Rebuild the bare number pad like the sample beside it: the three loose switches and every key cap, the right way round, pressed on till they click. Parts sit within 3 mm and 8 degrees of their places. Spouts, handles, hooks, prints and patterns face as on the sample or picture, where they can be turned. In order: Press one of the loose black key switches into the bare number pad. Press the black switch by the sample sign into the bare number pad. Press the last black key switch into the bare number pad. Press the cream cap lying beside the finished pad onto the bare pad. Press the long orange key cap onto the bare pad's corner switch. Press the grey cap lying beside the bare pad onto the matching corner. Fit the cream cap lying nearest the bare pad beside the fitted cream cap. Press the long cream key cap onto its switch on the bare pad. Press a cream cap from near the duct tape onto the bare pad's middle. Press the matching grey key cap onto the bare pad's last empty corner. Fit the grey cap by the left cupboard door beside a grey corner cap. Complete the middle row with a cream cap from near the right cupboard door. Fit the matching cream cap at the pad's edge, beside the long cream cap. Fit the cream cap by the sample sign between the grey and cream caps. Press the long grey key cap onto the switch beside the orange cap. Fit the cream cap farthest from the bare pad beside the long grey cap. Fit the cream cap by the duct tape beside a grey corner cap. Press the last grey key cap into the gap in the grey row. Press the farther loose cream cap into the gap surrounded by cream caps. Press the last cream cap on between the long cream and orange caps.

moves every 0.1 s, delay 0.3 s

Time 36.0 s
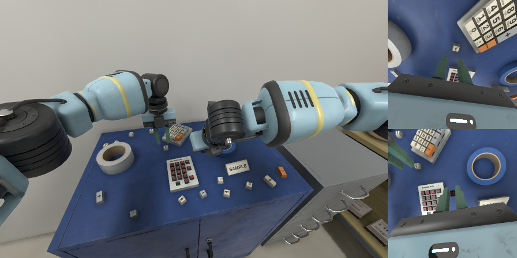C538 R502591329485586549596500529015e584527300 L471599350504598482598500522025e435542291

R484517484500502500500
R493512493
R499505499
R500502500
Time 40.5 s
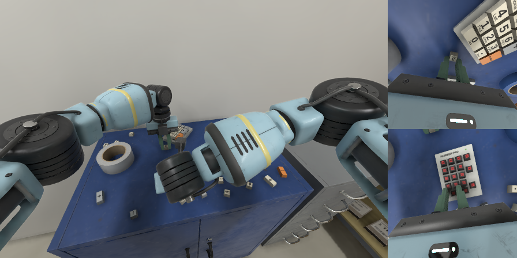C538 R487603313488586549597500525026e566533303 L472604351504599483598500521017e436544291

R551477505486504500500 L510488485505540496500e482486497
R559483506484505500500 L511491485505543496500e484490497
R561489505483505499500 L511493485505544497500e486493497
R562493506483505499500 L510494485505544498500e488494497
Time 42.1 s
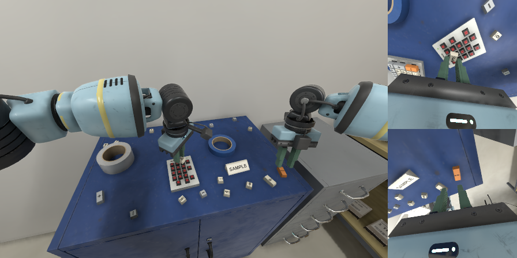C538 R576599321498596472600501495026e626539276 L489594327497600509438506422017e420532288

L507505490502529505500
L504505494501519503500
L502504497500510501500
L501502499
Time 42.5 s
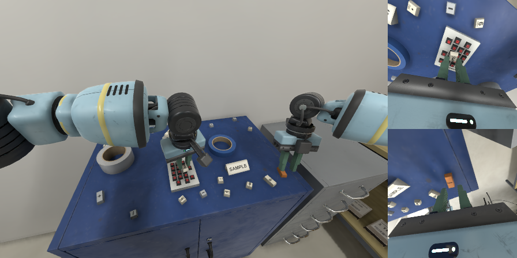C538 R578602321499596471600500495026e626541276 L493595321495599516406501466017e422532289

L500501500
hold
hold
hold
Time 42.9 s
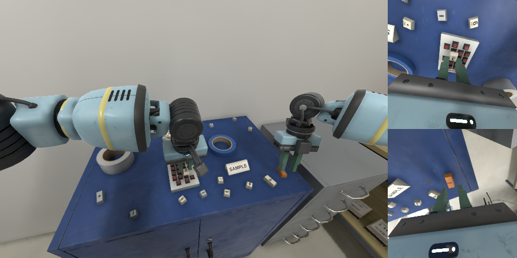C538 R578602321499596471600500495026e626540276 L493596320496599516403500475017e422533289

hold
hold
L500500499
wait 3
R499503500 L500503501501499501500
R498506499499500500500 L500506501501498501500e502498500
R498508499 L500508501
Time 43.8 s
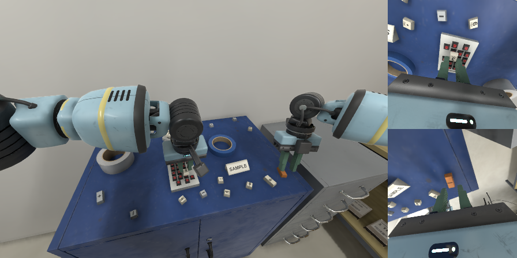C538 R578602321499596471600500495026e626540276 L493596320496599516403500474017e422533289

R499508500 L500507501500500500494
R500507501 L500507500
R500505500 L500506500500500500494
R500504500 L500506500
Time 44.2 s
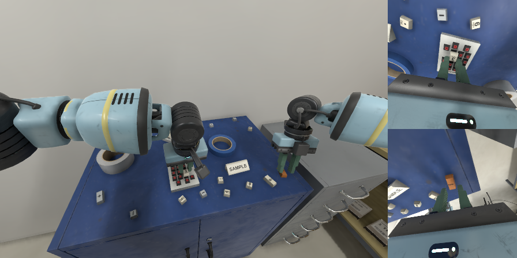C538 R577605321499595470600500495026e625542277 L493599321495598517404500473016e423533289

R501503500 L500506499
R501503500 L500508499
R500502500 L500509499499500500500
L500510499
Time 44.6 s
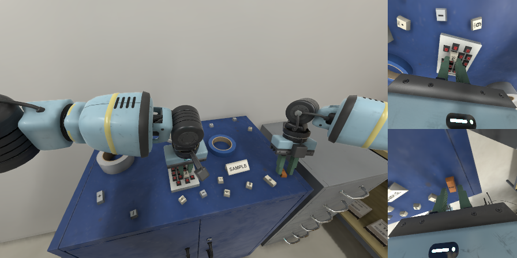C538 R577607321499595470600500495026e625542277 L493601321495598517404500473016e423534289

hold
R500500501500500500489
hold
hold
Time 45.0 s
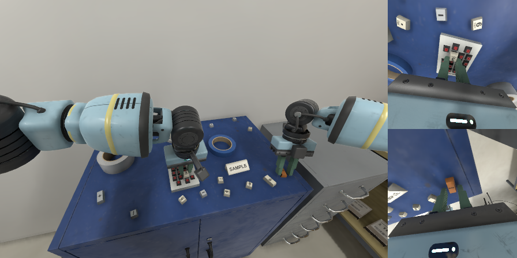C538 R577607321499595470600500495026e625543277 L493601321495598517404500473016e423535289

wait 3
L500505499
L500501499499500500510
L501500499499500500505
hold
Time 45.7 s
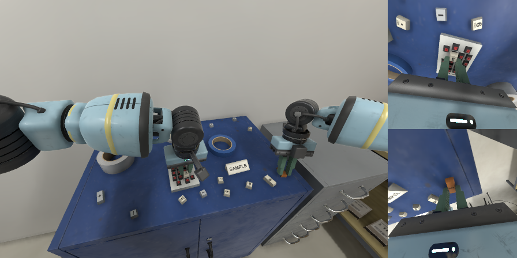C538 R577607321499595470600500495017e625542277 L493601321495598517404500473016e423535289

R500497500 L500496500
R499492500 L499490500500500500514
R492481499500499500500e498489501 L494477498
R481471498500498500500 L486467494499500499500
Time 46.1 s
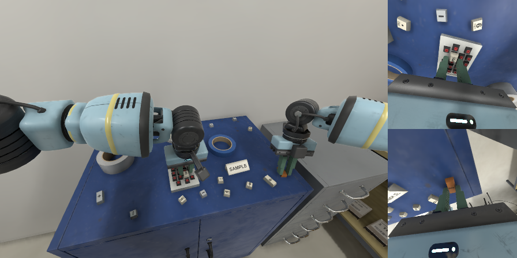C538 R577606321499595470600500495017e625542277 L493600320495598517404499473022e423535289

R464469497500496500500 L470464486497500499500e468480488
R450473496500494500500 L454469478495500499500e453483481
R442478495500493500500e483489514 L443478473494500499500e444491475
R438484495500493500500e463489527 L439486471494500498500e442498470
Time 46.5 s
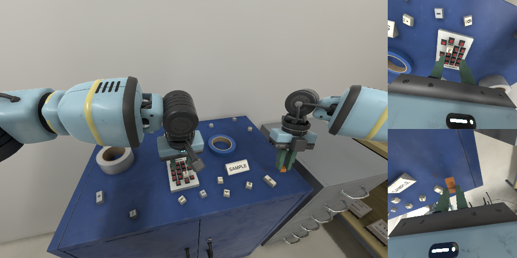C538 R569596320499596470600500498017e622537280 L487588317496599515404500473035e415528286

R437492495499493499500e456492529 L439495470494500498500e442504465
R437493496500493500500e453491526 L441497471494500499500
R437499494500493501500 L448500474494500499500
R438502494500493500500 L458502480495500499500
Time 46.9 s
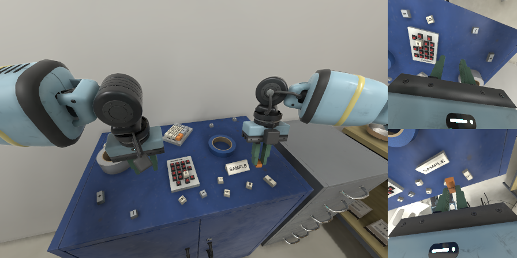C538 R543589318503596471600499508017e606532291 L462581306499600507404501473035e390526273

R438506495500493500500 L473502487
R441511496500493500500 L487502493
R452516496500494501500 L495501498
R464519497500496501500
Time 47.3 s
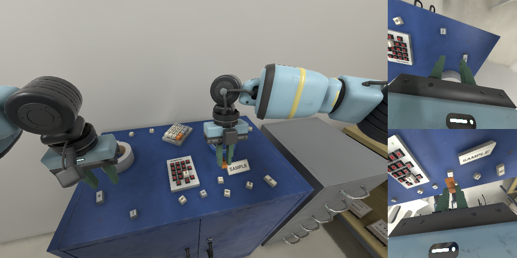C538 R516589316506596471598499519017e583531301 L443581297500600501404501473035e375530260

R480516499
R493510500500499500500 L501500500499500500500
R499505500
hold
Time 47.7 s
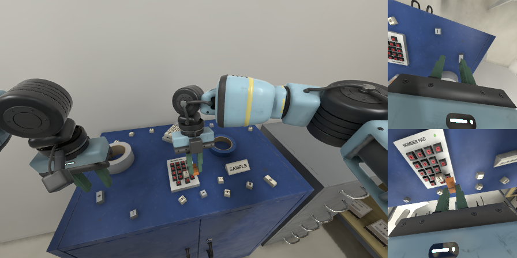C538 R499596314508595471597500525017e568536304 L442581296500600501404500473035e374530259

hold
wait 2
R501502499
R501505498
R501507499
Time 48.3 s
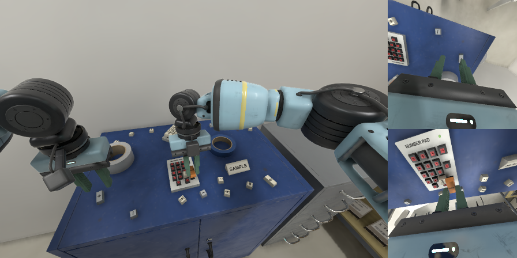C538 R499597314508595471597500526017e567536304 L442581296500600500404500473035e374530259

R501507500500500500495
R500507500
R500506500
R500506500
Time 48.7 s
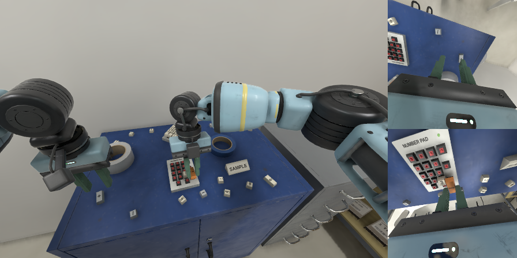C538 R499599314508595471597500526017e568538304 L442581296500600500404500473035e374530259

R500507500
R500508500
R500509500
R501505500
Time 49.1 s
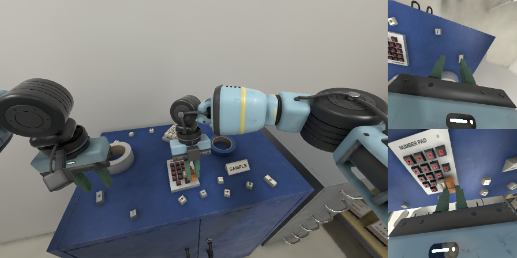C538 R499602314508596471597500526017e568539304 L442581296500600500404500473035e374530259

R501501500500500499510
R501500500500500499504
hold
hold
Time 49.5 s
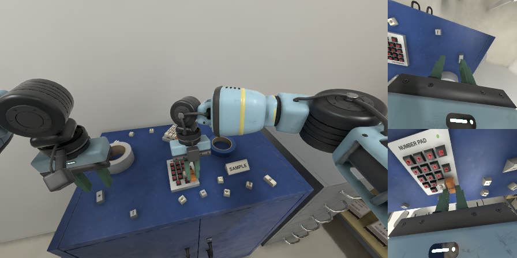C538 R499602314508596471597500526017e567539304 L442581296500600500404500473035e374530259

hold
hold
R499496500
R501491498500499501505e502492499
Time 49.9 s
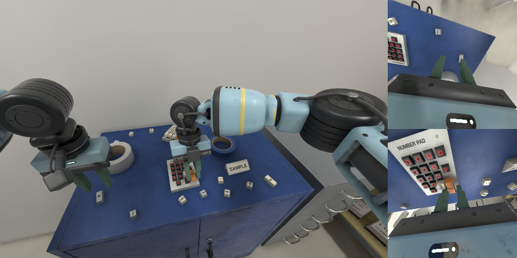C538 R499602313509595472597499526021e567539304 L442581296500600500404500473035e374530259

R507487490500495501500
R515487481500491500500
R519498474500488500500
R520510474500487500500
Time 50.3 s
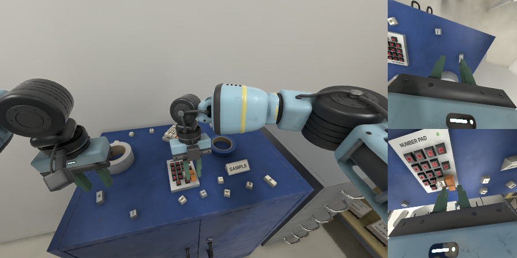C538 R501599312509596472596500529026e569536304 L442581296500600500404500473035e374530259

R514514482500491500500
R506510492
R501505498
hold
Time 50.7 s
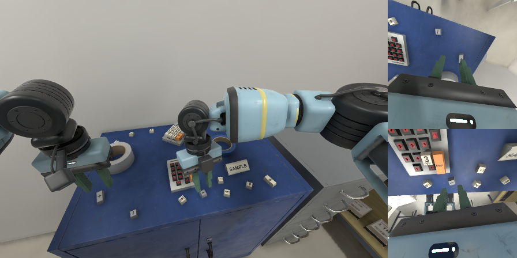C538 R508601302513596474590500544026e576536303 L442581296500600500404500473035e374530259

hold
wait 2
R500505500
R499510499
R499511499
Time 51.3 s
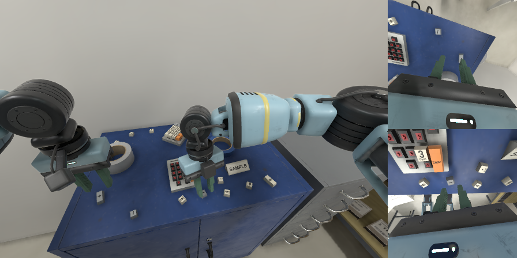C538 R508602302513596474590500545026e577537303 L442581296500600500404500473035e374530259

R499510500
R500507501
R500503500
hold
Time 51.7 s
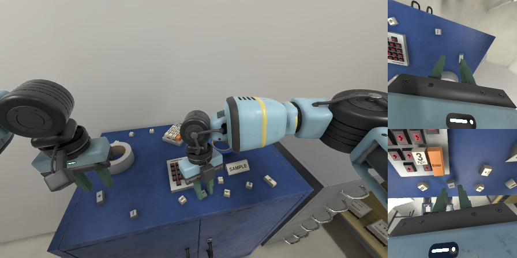C538 R508606301513596474590500545026e576539303 L442581296500600500404500473035e374530259

R500500500500500500489
hold
hold
hold
hold
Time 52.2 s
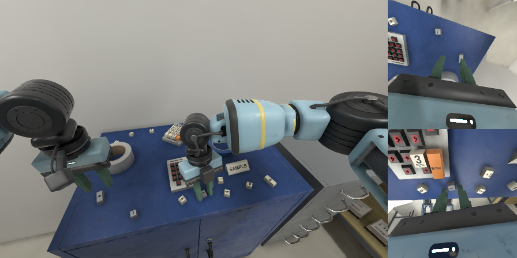C538 R508607301513596474590500545017e576540303 L442581296500600500404500473035e374530259

hold
R500497500 L503500500501501499500
R500492500 L508500501502505498490
R500480501 L519501502504512496500
R498470504 L532502503507520494500e508500510
R491470520500504500500 L544503504511527493500e513501516
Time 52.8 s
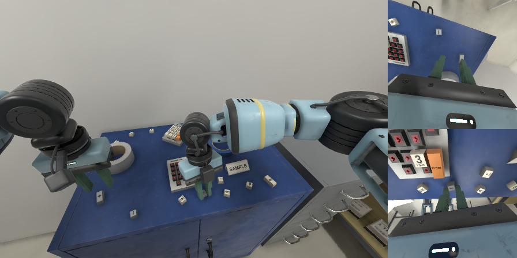C538 R508605301513596474590500545017e576539303 L445581297502600502402502479026e375530259

R484477536500507500500 L552505504515532492500e516504519
R479489546499509500500e470498502 L556509505517534492500e518509522
R477500549500510500500 L556511505518534493500e522511522
R480507543500509500500 L555515505519533495500e524514523
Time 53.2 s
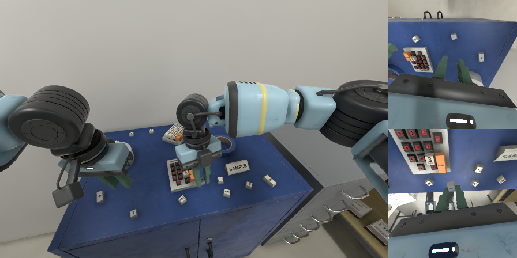C538 R504594310512596473592500540017e572534303 L461582298514598514402512515025e380531266

R486512533500507500500 L553522504520531496500e524517522
R492511520501504500500 L543528502517525497500
R496507510 L531530501513517498500
R498504503 L516524501507509499500
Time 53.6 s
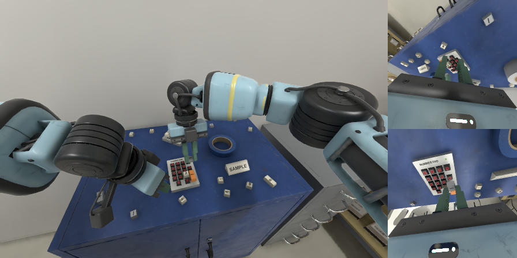C538 R496596328508595471596500527017e558537304 L485590300531590529422507562025e391537276

L505514501503503499500
L500506500
hold
hold
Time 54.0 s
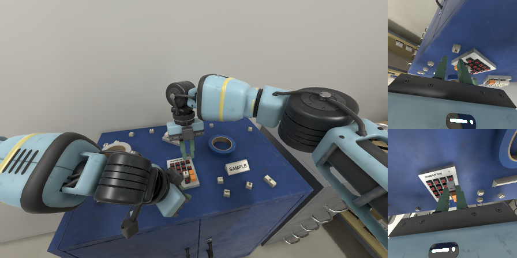C538 R495598330508596472596500526017e555538304 L494600301538586534433500575025e396544280

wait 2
R500505500500501500500 L499504502
R500510500501501500495 L498507504500499500500
R500511500 L498508503
R500508500 L499508501
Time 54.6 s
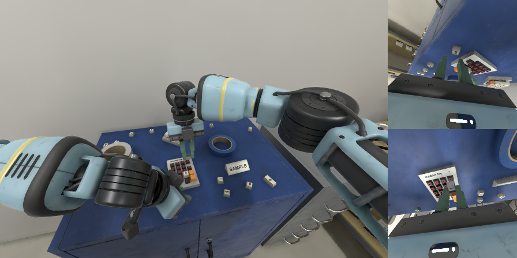C538 R495598330507596472597500526017e556539304 L493601301538586535433500574025e395545280

R500507500 L500507500
R500508500 L500506500
R500508500 L500505500
R500509500 L500504500
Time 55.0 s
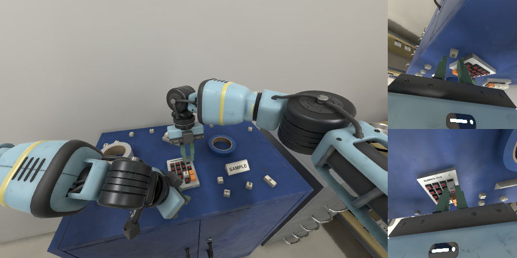C538 R495602330507596473597500526017e556540304 L493604302538586535433500574025e395547279

R501505500 L500502501
R501502500
R501501500499500499510 L500500501500500500490
R501501500499500499505
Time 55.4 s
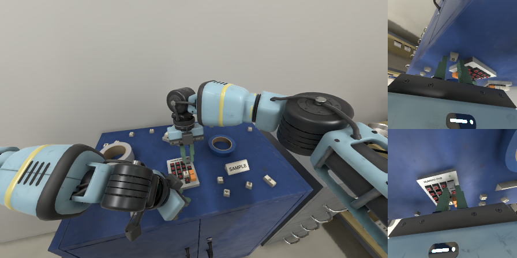C538 R495602330507596473597500526017e556541304 L493606302538586535433500574025e395548280

R500501500500500500500 L500500500
hold
R500499500
hold
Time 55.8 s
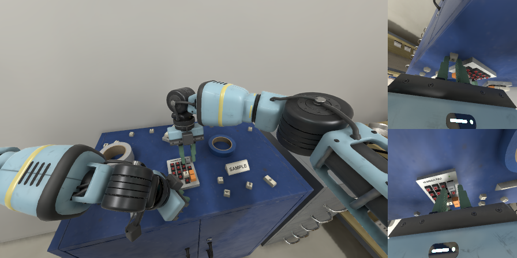C538 R495603330508596472597500526022e555541304 L493606302538586535433500574017e395548279

hold
hold
R500497500
R501492500500500500514
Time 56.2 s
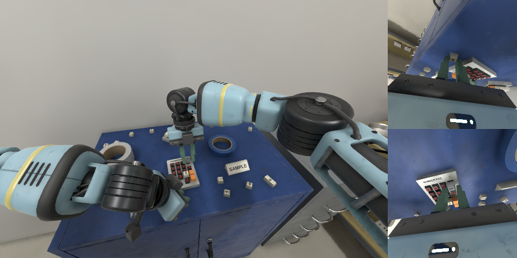C538 R495602330508596472597500526022e556541304 L493606302538586535433500574017e395548279

R504480499501498501500
R510470498501495502500 L500499500
R524465497503490504500 L500496500500499500500
R539468495506484505500 L501493500498497500500
R549474494508479506500 L501487502493490497500
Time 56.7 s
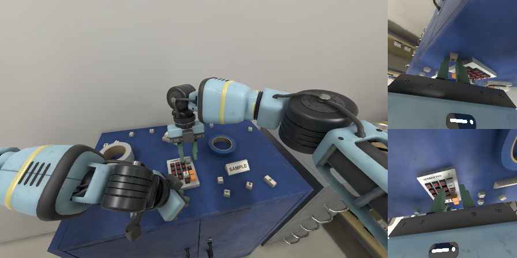C538 R497594330507596474596501529036e559536304 L493606302538586535433500574017e395548279

R553482494508476507500 L500483504487482494500
R554489494508476506500 L499484506482473493500
R553494493508476505500 L500488507479467492500
R546497494508479503500e550500478 L501491507477464492500e507499504
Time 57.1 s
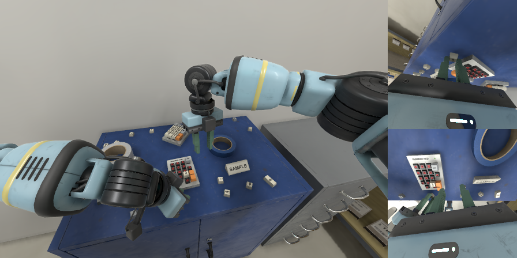C538 R516583328504599486583505556036e583530300 L493600303537587532423510563017e395546280

R537499495506483502500e539500480 L500493507477463493500e507498504
R524500497504489501500 L500494507478463495500e509499505
R512500499502495501500 L500495507478463496500e509500505
R504500500 L500496508478462497500e510500505
